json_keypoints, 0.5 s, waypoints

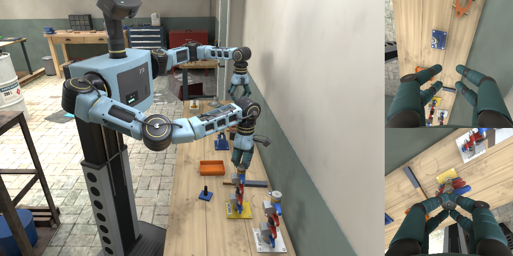R 553 1 229, 0 0 -100, -8 -100 0, 0, tips 19 -5 129, 19 7 129, -19 9 129, -19 -8 129. L 416 433 306, 0 0 -100, 84 54 0, 24, tips 18 20 131, 19 -20 131, -19 -20 131, -19 21 131. Base. Camera 718 -801 800, -37 81 -46, 91 41 -1
{"right": {"points": [552.9, 1.1, 349.2, 553.3, 11.3, 229.2, 551.8, -8.7, 229.2], "thumb": [18.8, -5.5, 129.1], "index": [18.6, 7.2, 129.2], "middle": [-18.6, 8.5, 129.3], "ring": [-18.6, -7.7, 128.8]}, "left": {"points": [416.7, 432.9, 426.1, 434.8, 444.8, 306.0, 397.9, 420.9, 306.1], "thumb": [18.2, 20.2, 130.8], "index": [18.6, -20.0, 130.6], "middle": [-18.6, -20.0, 131.0], "ring": [-18.6, 20.6, 130.9]}, "base": [0.0, 0.0, 0.000]}

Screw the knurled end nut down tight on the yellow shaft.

{"right": {"points": [553.4, 1.1, 347.6, 558.6, 22.7, 227.5, 549.0, -21.2, 227.6], "thumb": [18.8, -20.5, 131.1], "index": [18.6, 21.3, 131.4], "middle": [-18.6, 21.6, 131.0], "ring": [-18.6, -20.2, 130.7]}, "left": {"points": [417.4, 433.0, 425.8, 435.6, 445.0, 305.7, 398.5, 421.0, 305.8], "thumb": [18.3, 21.1, 131.0], "index": [18.6, -20.1, 130.6], "middle": [-18.6, -19.9, 131.8], "ring": [-18.6, 20.7, 131.1]}, "base": [-0.1, 0.2, 0.000]}
